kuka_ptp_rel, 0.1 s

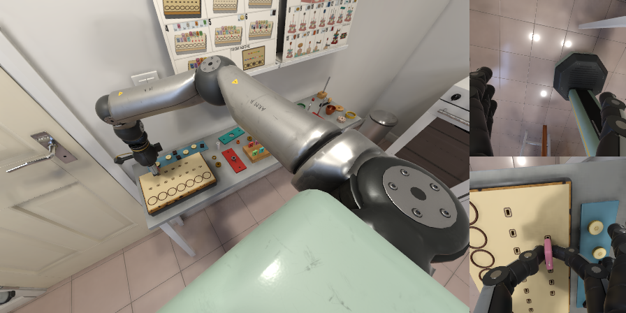R joints 96 5 -112 66 -71 10 159, 624 -32 90, 6 -1 -100, 99 -12 6, 1, tips 0 -9 144, 23 78 145, 0 9 145, -23 78 145. L joints -9 123 16 134 -69 26 -124, 368 366 260, 0 0 -100, 0 -100 0, 126, tips 0 76 145, 23 -74 147, 0 -74 147, -23 -74 147. Torso joints 739. Base. Head -37 51. Camera 116 -44 660, 50 -39 -77, -61 -80 0

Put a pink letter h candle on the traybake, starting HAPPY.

R: PTP_REL {A1 -0.08, A2 -0.34, A3 -0.20, A4 -1.04, A5 0.04, A6 0.36, A7 -0.62}
R: GRIP(0.0)
